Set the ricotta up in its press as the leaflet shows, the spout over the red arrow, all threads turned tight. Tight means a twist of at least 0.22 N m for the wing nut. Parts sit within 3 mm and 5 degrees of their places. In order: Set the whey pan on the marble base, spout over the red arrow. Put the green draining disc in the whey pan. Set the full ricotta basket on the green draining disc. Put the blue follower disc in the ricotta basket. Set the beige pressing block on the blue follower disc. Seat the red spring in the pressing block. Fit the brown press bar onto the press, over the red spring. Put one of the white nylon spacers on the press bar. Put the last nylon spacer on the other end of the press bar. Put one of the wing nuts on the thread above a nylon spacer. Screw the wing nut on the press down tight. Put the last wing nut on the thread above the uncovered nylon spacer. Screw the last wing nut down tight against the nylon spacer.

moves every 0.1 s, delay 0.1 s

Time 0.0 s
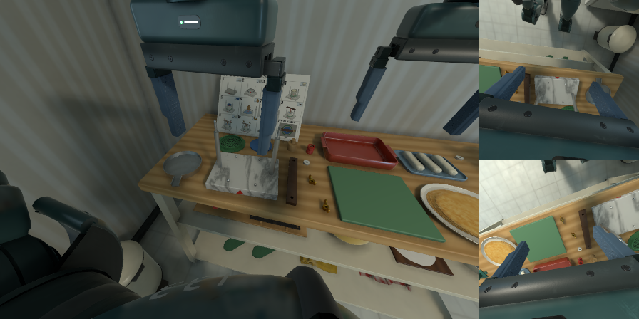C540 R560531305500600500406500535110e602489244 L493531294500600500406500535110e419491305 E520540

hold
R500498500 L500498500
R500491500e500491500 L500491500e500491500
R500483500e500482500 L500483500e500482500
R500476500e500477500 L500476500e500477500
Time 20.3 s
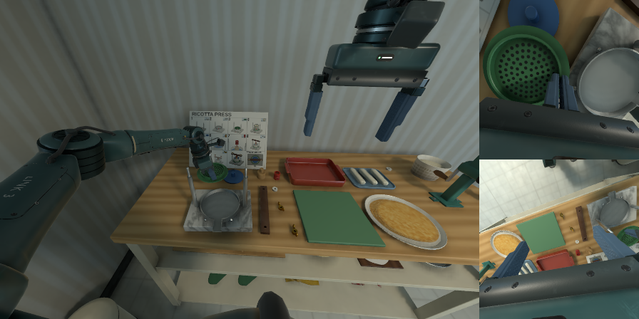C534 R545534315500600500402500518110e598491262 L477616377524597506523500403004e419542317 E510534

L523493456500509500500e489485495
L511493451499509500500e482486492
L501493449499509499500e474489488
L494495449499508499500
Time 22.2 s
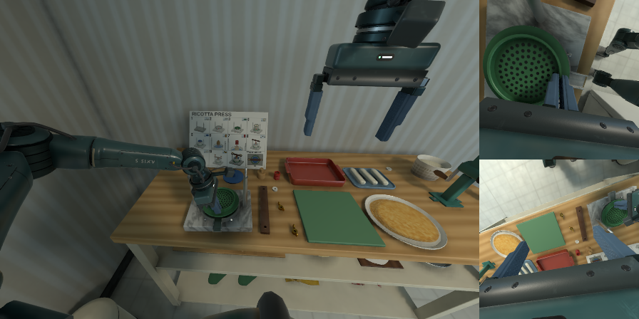C534 R545534315500600500402500518110e598491262 L482619339526597499498500400004e404538310 E510534

L500507500
L500509500
L500510500
L500507500
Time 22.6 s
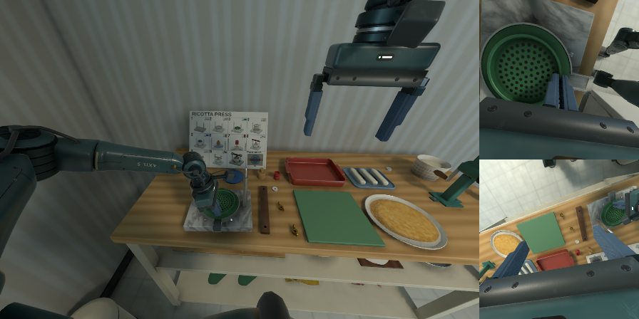C534 R545534315500600500402500518110e598491262 L482623339526597499498500400004e404540310 E510534

hold
hold
hold
L500500500500500501510
L500500500500500501505
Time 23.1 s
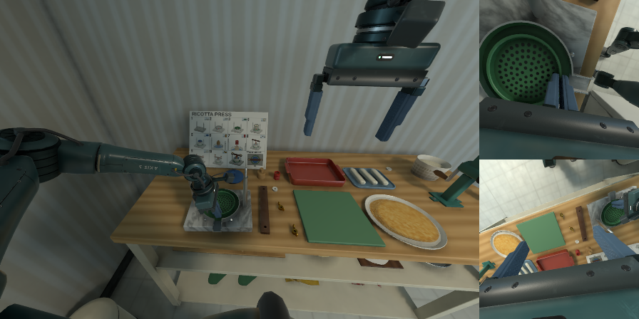C534 R545534315500600500402500518110e598491262 L482624339526597500498500400005e405541310 E510534

hold
hold
hold
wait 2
L500488500
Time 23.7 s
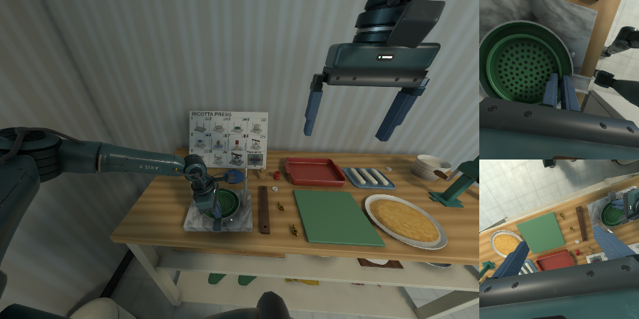C534 R545534315500600500402500518110e598491262 L482624339525597500498500400008e405540311 E510534

L500476499
L498465498500500504500e499478497
L495461497500500508500
L492455495500500513500
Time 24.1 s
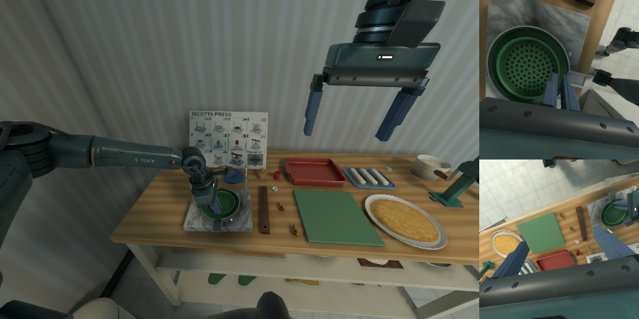C534 R545534315500600500402500518110e598491262 L481613339522598500498500400008e404533309 E510534

L491454494500500515500
L491460494500500513500
L493470495500500510500
L496484497500500506500
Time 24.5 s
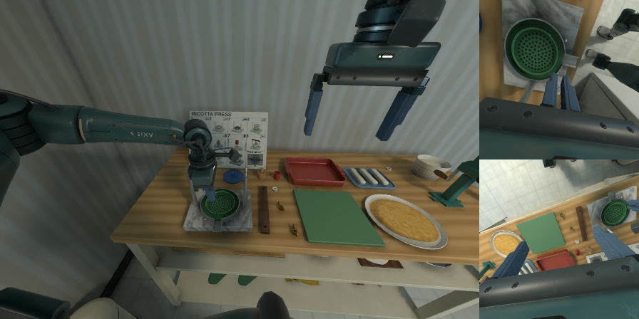C534 R545533315500600500402500518110e598491262 L478596337504600500498500400008e407523309 E510534

hold
L500500500
hold
hold
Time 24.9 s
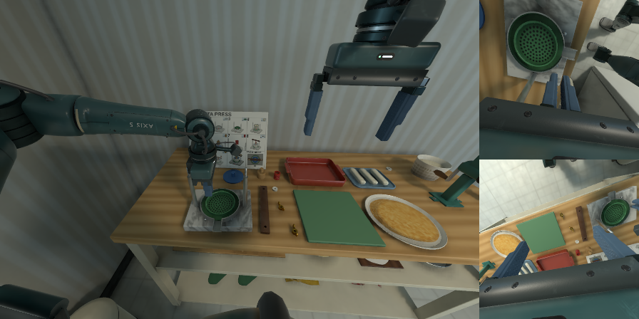C534 R545533315500600500402500518110e598491262 L477593336500600500498500400008e408522309 E510534

B500499501
B500497502
B500494503
B500491505
B499489506
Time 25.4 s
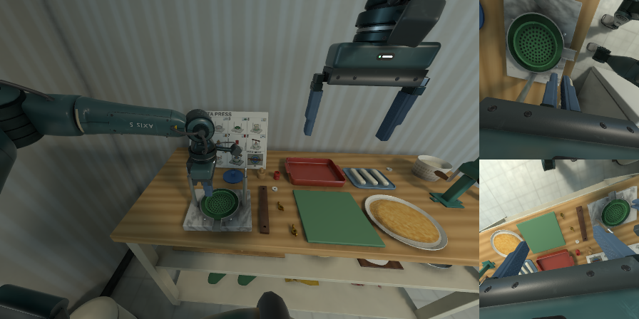C534 R545533315500600500402500518110e598491262 L477593336500600500498500400008e408522309 E510534

B499487508
B499485509
B500483511
B499480512
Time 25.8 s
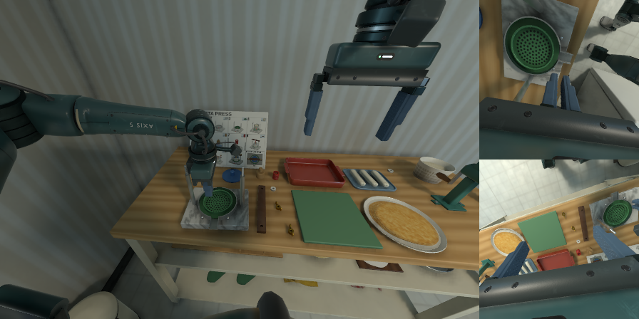C534 R545533315500600500402500518110e598491262 L477593336500600500498500400008e408522309 E510534

L500500500 B499478513
B499476514
B499474515
B499472517
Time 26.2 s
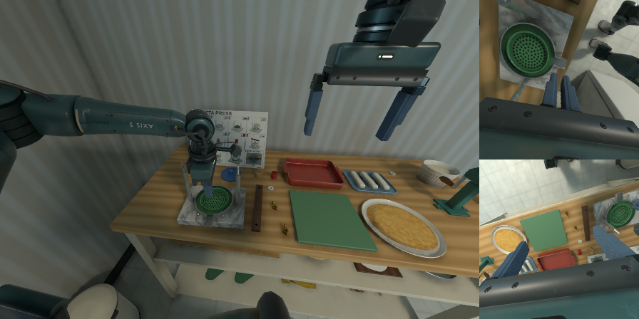C534 R545533315500600500402500518110e598491262 L477593336500600500498500400008e408522309 E510534

B499470518
B499469519
B499467519
B499466520
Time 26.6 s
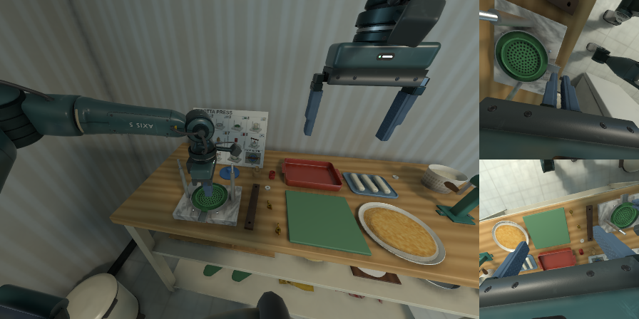C534 R545533315500600500402500518110e598491262 L477593336500600501498501400008e408522309 E510534

B499464521
B499463523
B499462523
B499461523
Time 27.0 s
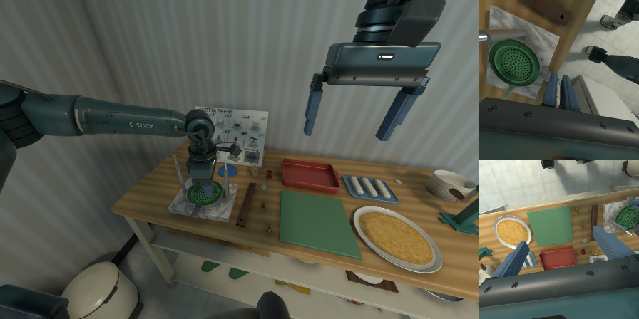C534 R545533315500600500402500518110e598491262 L477593336500600501498501400008e408522309 E510534

B499460524
B499459525
B499459525
B499459524
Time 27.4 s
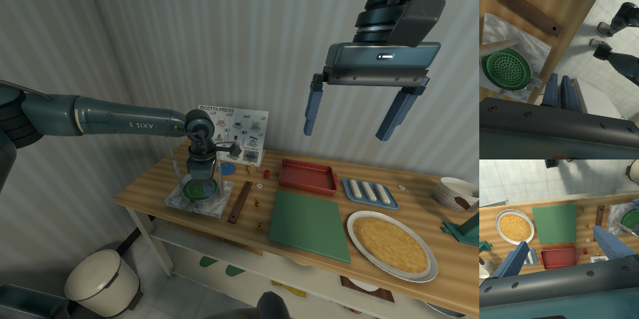C534 R545533315500600500402500518110e598491262 L477593336500600501498501400008e408522309 E510534

B499458525
B499458525
B499458525
B499458525
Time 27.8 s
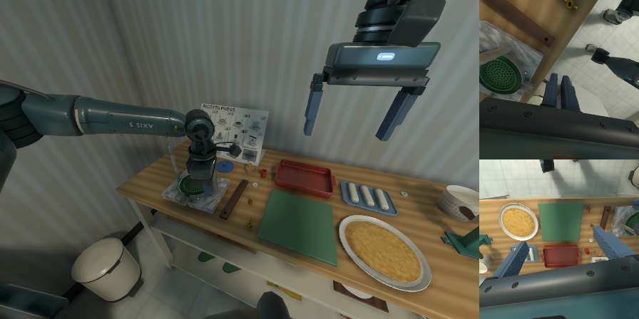C534 R545533315500600500402500518110e597491262 L477593336500600501498501400008e408522309 E510534

B499458525
B499459525
B499460524
B499461524
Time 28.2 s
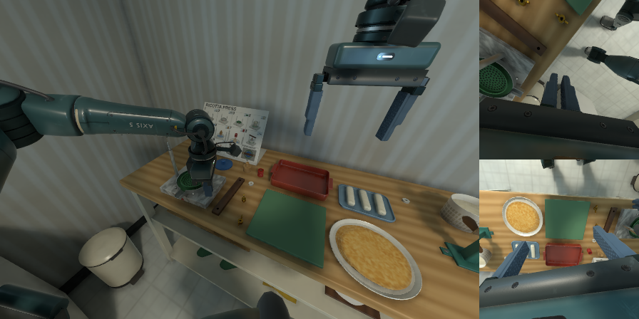C534 R545533315500600500402500518110e598491262 L477593336500600501498501400008e408522309 E510534

B499461523
B499462523
B499463522
B499464521
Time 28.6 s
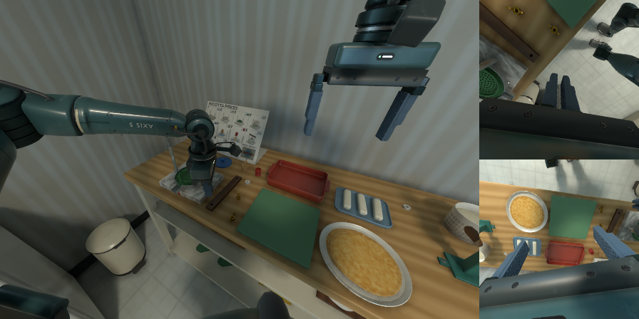C534 R545533315500600500402500518110e597491262 L477593336500600501498501400008e408522309 E510534

B499466520
B499467519
B499469519
B499471518
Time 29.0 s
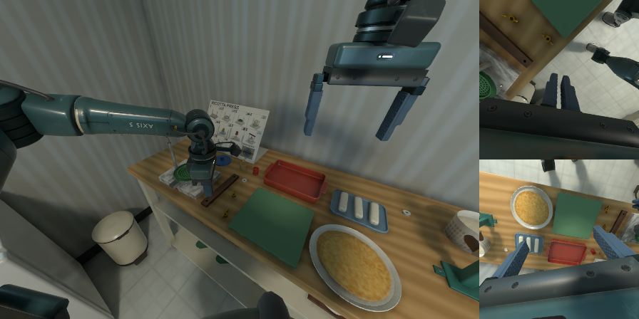C534 R545533315500600500402500518110e598491262 L477593336500600501498501400008e408522309 E510534

B499473517
B499474515
B499476514
B499478513
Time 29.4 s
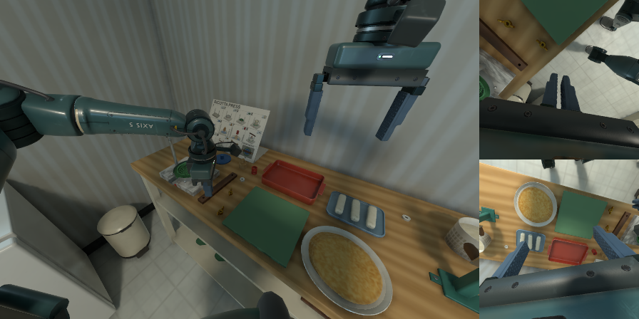C534 R545533315500600500402500518110e598491262 L477593336500600501498501400008e408522309 E510534

B499481512
B500483510
B500485509
B499487508
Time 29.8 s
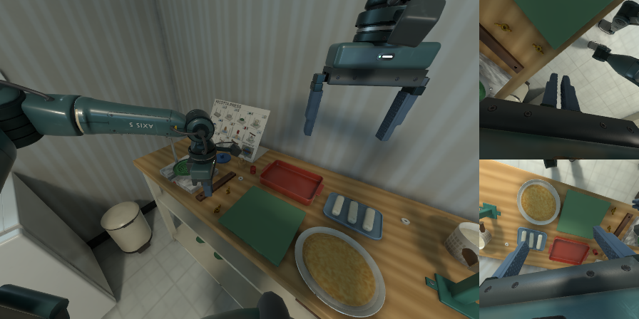C534 R545533315500600500402500518110e598491262 L477593336500600501498501400008e408522309 E510534

B499489506
B500492504
B500495503
B500497502
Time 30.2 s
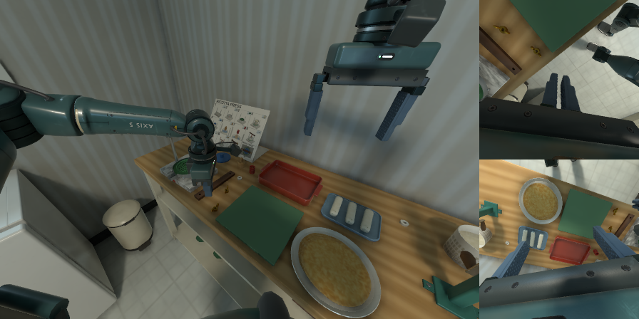C534 R545533315500600500402500518110e597491262 L477593336500600500498500400008e408522309 E510534

hold
hold
hold
hold
R515505501501505501460
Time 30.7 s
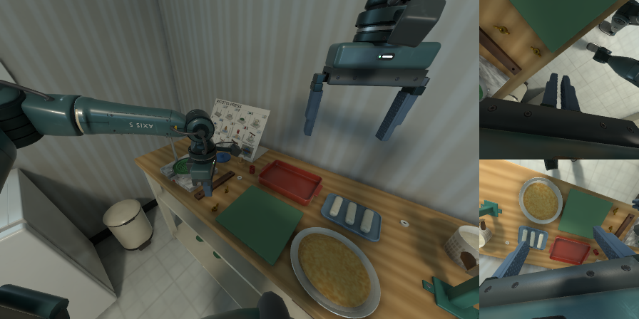C534 R545533315500600500402500518110e598491262 L477593336500600500498500400008e408522309 E510534

R531511503501510501460
R545517504501515502460
R550519505501517503460e530517480
R553520505502518503460e530518478
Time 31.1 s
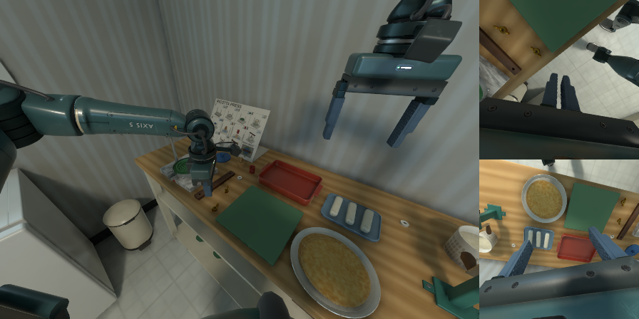C534 R559539316497600501406497533087e608497256 L477593336500600500498500400008e408522309 E510534

R553519505502518503460e527519479
R553519505501518503460
R553519506501518503460
R553520506501518503466
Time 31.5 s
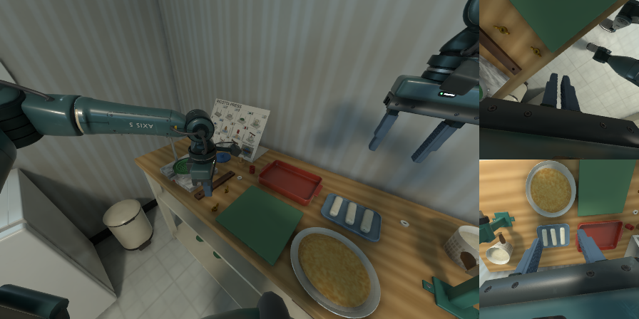C534 R581547318493600504418492556051e619506248 L477593336500600500498500400008e408522309 E510534

R553520504501518503500e516519483
R553519502501518503500
R553519499501517503500
R553520495501517503500
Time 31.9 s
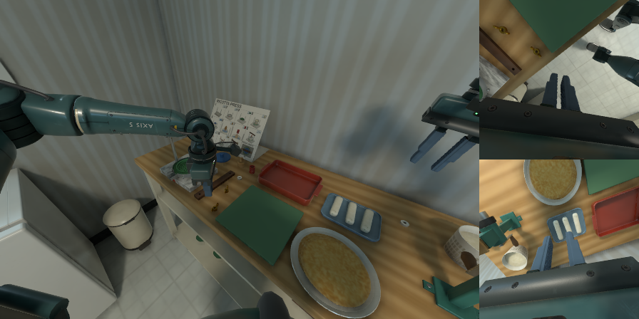C534 R604555319490599508436488575022e626515241 L477593336500600500498500400008e408522309 E510534

R552521491500518504500
R551520487500518504500
R550520483500518504500
R549520480500517504500
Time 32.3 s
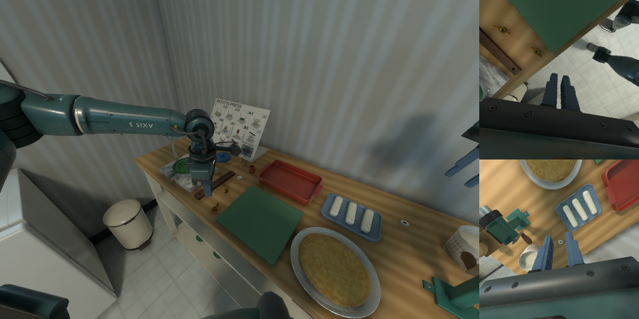C534 R625564314487599511458484589022e631525233 L477593336500600500498500400008e408522309 E510534

R548520479499517504500
R548519478499518504500
R548519478499518504500
R548520478499517505500
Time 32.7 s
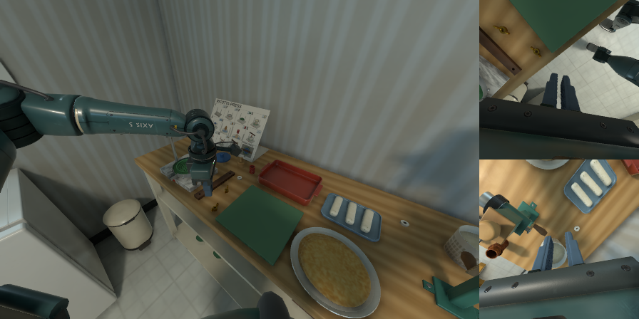C534 R646572304484598514483483597022e633533226 L477593336500600500498500400008e408522309 E510534

R548522479499517505500
R546526480499517505500
R542531482499518505500
R533540486499517505500
